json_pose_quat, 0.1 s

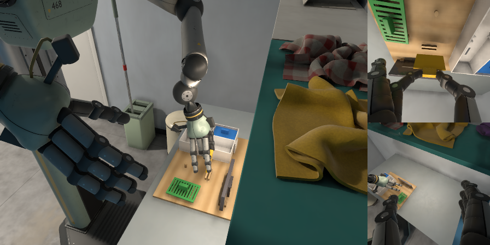R 496 -393 492, 68 36 -64, 52 -85 8, 126, tips 0 -75 145, 23 74 147, 0 74 147, -23 74 147. L 550 2 126, 39 -3 -92, 4 100 -2, 24, tips 0 23 145, 23 -90 139, 0 -19 146, -23 -89 140. Base. Camera 657 -608 726, -25 75 -61, 95 31 0
{"right": {"position": [0.496, -0.393, 0.492], "rotation": [0.082, -0.866, -0.262, -0.417], "gripper": 0.126, "thumb": [0.000, -0.075, 0.145], "index": [0.023, 0.074, 0.147], "middle": [0.000, 0.074, 0.147], "ring": [-0.023, 0.074, 0.147]}, "left": {"position": [0.550, 0.002, 0.126], "rotation": [0.199, 0.015, 0.980, -0.015], "gripper": 0.024, "thumb": [0.000, 0.023, 0.145], "index": [0.023, -0.090, 0.139], "middle": [0.000, -0.019, 0.146], "ring": [-0.023, -0.089, 0.140]}, "base": [0.000, 0.000, 0.000]}

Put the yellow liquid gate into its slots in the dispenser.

{"right": {"rotation": [0.081, -0.866, -0.262, -0.418]}, "left": {"position": [0.538, 0.028, 0.149], "rotation": [0.204, 0.018, 0.979, -0.023], "gripper": 0.010, "thumb": [0.000, 0.008, 0.140], "index": [0.023, -0.086, 0.141], "middle": [0.000, 0.003, 0.138], "ring": [-0.023, -0.085, 0.143]}}
